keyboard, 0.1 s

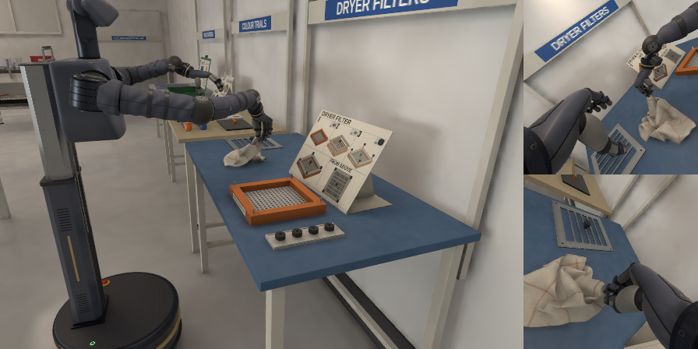R -9 402 1516, 1 100 3, 41 -3 91, 0, tips 14 41 125, 21 53 126, 2 46 125, -12 47 122, -28 49 109. L -236 226 1666, 43 90 -7, -89 44 14, 80, tips 15 1 124, 21 -94 125, 4 -94 125, -13 -94 121, -27 -94 107. Base. Camera 1388, 0 36 93, 100 0 0

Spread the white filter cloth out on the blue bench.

R> a5 r14 s4 i1 q2 L> x1
